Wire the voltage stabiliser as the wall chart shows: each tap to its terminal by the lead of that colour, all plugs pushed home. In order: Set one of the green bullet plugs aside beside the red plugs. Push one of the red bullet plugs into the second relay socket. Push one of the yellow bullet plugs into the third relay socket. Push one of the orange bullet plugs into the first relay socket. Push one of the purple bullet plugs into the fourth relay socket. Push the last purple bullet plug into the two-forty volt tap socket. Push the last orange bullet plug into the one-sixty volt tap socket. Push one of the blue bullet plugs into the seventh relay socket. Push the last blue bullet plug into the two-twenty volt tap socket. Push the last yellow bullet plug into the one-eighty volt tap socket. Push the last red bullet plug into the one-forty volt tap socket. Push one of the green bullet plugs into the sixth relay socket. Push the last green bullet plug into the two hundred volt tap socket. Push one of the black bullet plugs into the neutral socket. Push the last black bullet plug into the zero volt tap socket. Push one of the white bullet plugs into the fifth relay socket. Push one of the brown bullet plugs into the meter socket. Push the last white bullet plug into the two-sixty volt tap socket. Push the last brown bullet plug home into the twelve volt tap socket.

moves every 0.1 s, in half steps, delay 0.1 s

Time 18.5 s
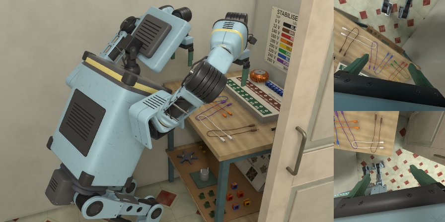C531 R558629519500600500566499425110e528598453 L514644600500600500433500574110e454614640

hold
R500496500 L500496500
R500488500e513500497 L498488500e510504502
R498478500e522496495 L499476498e514502503
R500468498e518484494 L500468500e514492501
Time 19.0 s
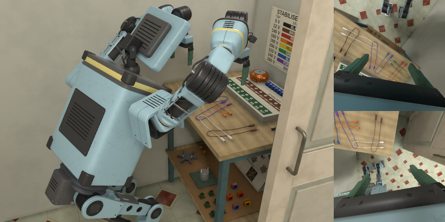C531 R558627519500600499566499425110e529598453 L514642600500600500433500574110e454614640

R499460498e513474497 L500458500e511484499
R498450500e510468501 L500450500500500498500e510476494
R500450500500500498500e508466502 L500452500e508474494
R500452500e504464501 L498454500e506472493
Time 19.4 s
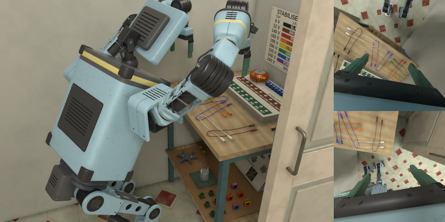C531 R558617519501600500566499425110e532593452 L514632600501600501433500574110e457611639

R500460500e502464499 L500458500e503470495
R500460500e500462498 L500458500e501466494
R498458500502500500500e500460498 L500458500e500464494
R499454498e499460498 L499456498e498460491
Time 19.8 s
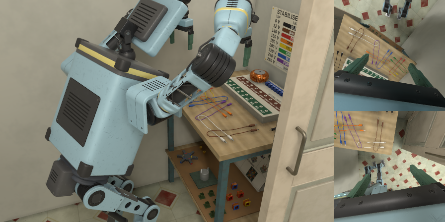C531 R558608519501600500566499425110e533585452 L514622600501600501433500574110e457604638

R499458498e500460498 L499458498e498460493
R500458500e498456500 L498456500502500500500e496456493
R500456500e496454499 L500454500e494454490
R498458500e497456497 L500458500e494456492
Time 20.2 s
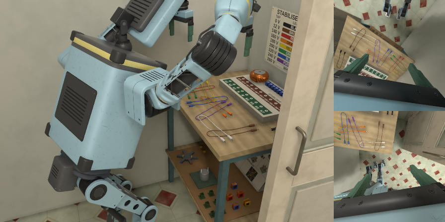C531 R557598519501600501566500425110e532576452 L514612600501600501433499574110e457595636

R499458498500500498500e497454497 L498460500500500498500e491458494
R499454498e495452497 L498454500e492456492
R498456500e492450498 L500454500e491456487
R500458500e492450498 L500458498e491456485
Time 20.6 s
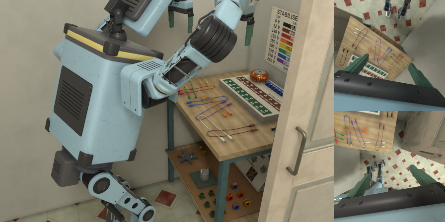C531 R557588518502600501566499425110e532566451 L513602600501600502433500574110e455585635

R500460500e492450498 L500460500e489458485
R500458500e490448499 L500458500e488458483
R502462500e489450501 L500462500e488460481
R504470501e491454502 L501472502500500502500e487466478
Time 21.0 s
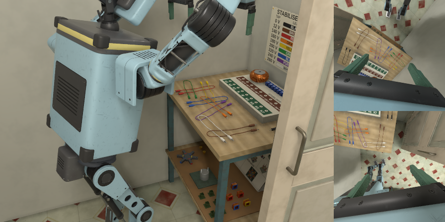C531 R557579518502600501567499425110e530555451 L513594599501600502433500574110e453576631

R505484503500500502500e493458502 L505484503e487472478
R507496506498500501500e499476506 L507498504498500501500e491486485
R507504506498500501500 L505508503
hold
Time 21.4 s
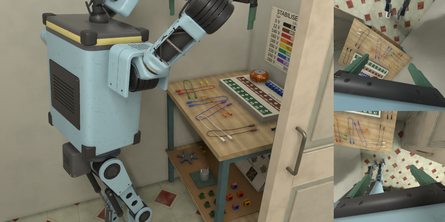C531 R558577519501600499567499425110e528547452 L514591600500600500433500574110e451570626

hold
L497490497
hold
R498498500500500500488 L496500499501502502489
